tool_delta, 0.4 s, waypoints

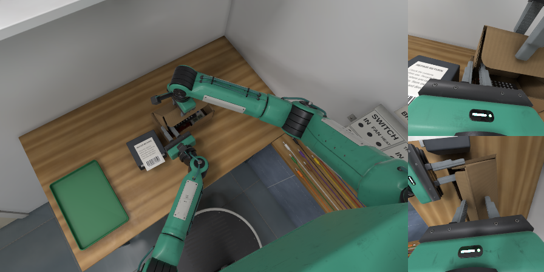R -23 826 425, -7 99 8, -58 -11 81, 43. L -72 889 368, -60 13 79, 80 -3 60, 16. Camera 1839, 8 93 35, 100 -8 0

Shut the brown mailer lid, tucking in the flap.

R499501503500500501499 L499494460499488502484
